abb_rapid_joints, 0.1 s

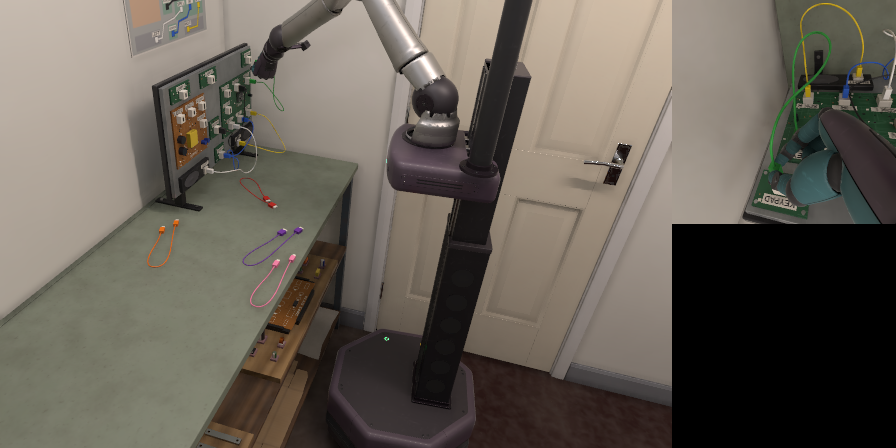R joints 28 46 -3 78 -61 15 -103, 653 -429 1204, 64 -77 -4, 0 6 -100, 0, tips 16 36 124, 16 56 125, 7 45 63, -10 43 56, -22 42 51. Torso joints 865. Base. Camera 120 1258 1667, 11 -84 -53, -98 -17 7
MoveAbsJ [27.8,45.9,-2.8,78.2,-61.4,15.0,-102.6], vmax, fine, tool0;
g_MoveTo 0.0;
Set_thumb [15.9,35.9,124.3];
Set_index [16.4,56.3,125.1];
Set_middle [6.7,45.1,63.2];
Set_ring [-9.9,43.0,55.8];
Set_little [-21.9,41.9,50.9];
Set_torso [864.9];
Set_base [0.0,0.0,0.0];

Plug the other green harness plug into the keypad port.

MoveAbsJ [26.5,46.8,-3.3,76.9,-62.5,17.8,-104.1], vmax, fine, tool0;
g_MoveTo 0.2;
Set_thumb [18.0,46.0,121.4];
Set_index [18.0,45.7,121.2];
Set_middle [6.7,45.1,63.1];
Set_ring [-10.1,42.5,56.2];
Set_little [-21.5,41.9,50.9];
